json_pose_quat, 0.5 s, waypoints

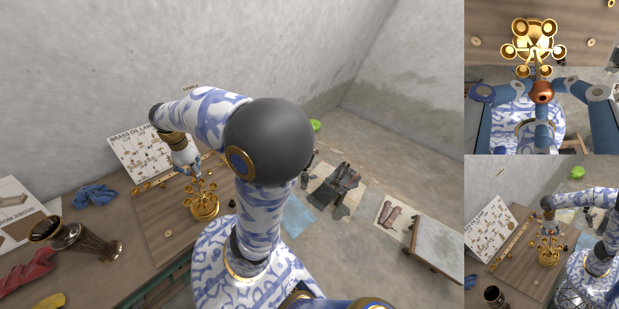R 368 10 334, -6 -11 -99, -45 -89 13, 27, tips 0 -21 145, 19 12 145, -19 11 146. Base. Camera 4 104 826, 53 -40 -75, -60 -80 0
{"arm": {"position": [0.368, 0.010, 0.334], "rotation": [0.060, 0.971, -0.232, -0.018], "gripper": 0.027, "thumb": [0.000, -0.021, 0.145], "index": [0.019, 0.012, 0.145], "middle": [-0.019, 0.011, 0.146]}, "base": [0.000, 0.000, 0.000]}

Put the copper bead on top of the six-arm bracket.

{"arm": {"position": [0.367, 0.011, 0.319], "rotation": [0.060, 0.971, -0.232, -0.016], "gripper": 0.013, "thumb": [0.000, 0.001, 0.133], "index": [-0.008, -0.006, 0.126], "middle": [0.010, -0.007, 0.126]}}
